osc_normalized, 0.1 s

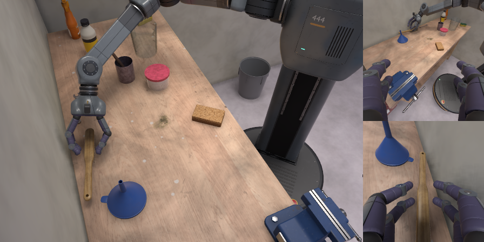R 675 -597 943, 65 26 -71, 57 -78 24, 47, tips 22 -33 176, 22 33 176, -22 32 176, -22 -32 176. L 508 167 1189, -1 -82 -58, -100 0 2, 151, tips 22 88 176, 22 -88 176, -22 -88 176, -22 88 176. Camera 1034 -62 1747, -57 -29 -77, -44 90 -2

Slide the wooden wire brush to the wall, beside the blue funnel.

[-0.042, 0.017, 0.101, 0.000, 0.000, 0.000, 0.09, 0.000, -0.027, 0.000, 0.000, 0.025, 0.000, 0.000, 0.025, 0.000, 0.000, -0.025, 0.000, 0.000, 0.000, 0.000, 0.000, 0.000, 0.000, -1.00, 0.000, 0.000, 0.000, 0.000, 0.000, 0.000, 0.000, 0.000, 0.000, 0.000, 0.000, 0.000]
